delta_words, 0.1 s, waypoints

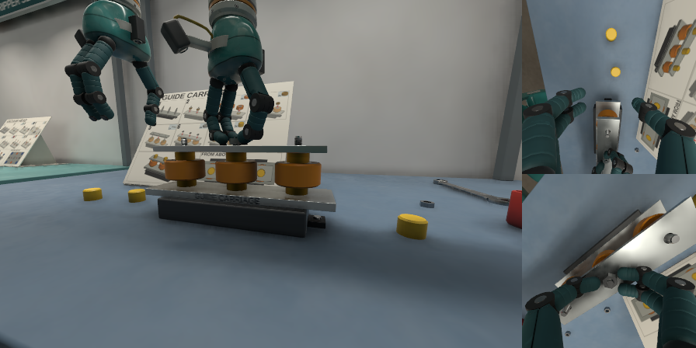R -34 -2 261, 1 100 0, -62 0 79, 21, tips 0 -19 129, 12 19 131, -12 19 130. L -216 -55 315, 0 100 1, 29 -1 96, 65, tips 0 42 146, 12 -41 147, -12 -41 147. Base. Camera 99, 0 14 99, 100 0 0

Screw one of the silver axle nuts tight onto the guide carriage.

R right 0 ccw 6 close 4t500504500i500496500m500496500 L near 1 tipnear 1 open 1t500500500i500499500m500499500 B500500500
